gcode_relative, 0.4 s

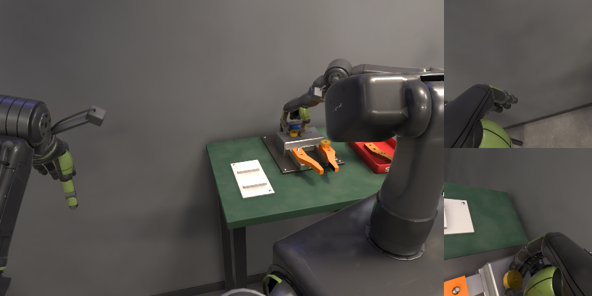R 524 -256 85, 0 1 -100, 89 45 0, 20, tips 15 29 124, 24 65 125, 7 63 126, -10 40 62, -21 40 55. L 450 382 182, 0 0 -100, -100 0 0, 96, tips 15 12 123, 21 -106 124, 4 -106 125, -13 -107 122, -28 -104 102. Base. Camera -126 307 545, 77 -36 -52, -46 -89 -6

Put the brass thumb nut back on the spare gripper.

T1 G91 G1 X-41.6 Y23.0 Z17.8 A0.1 B0.0 C3.5 S5.4
T1 M100 (thumb) -0.8 1.4 -0.5
T1 M100 (ring) 0.2 0.4 -3.9
T1 M100 (little) -0.4 0.0 -2.1
T2 G91 G1 X-0.1 Y-0.1 Z0.1
